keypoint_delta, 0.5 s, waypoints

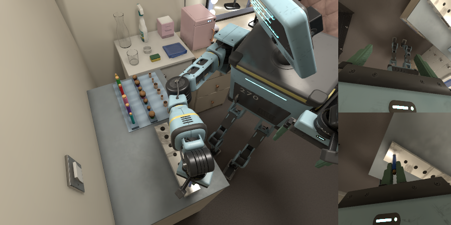R 77 695 173, 0 100 0, -92 0 40, 10. L 361 475 203, 0 100 0, -73 0 69, 110. Base. Camera 818, -1 82 58, 100 1 0

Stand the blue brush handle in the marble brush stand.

R501522503492500504510500496 L500500501500499499500499499 B500500500
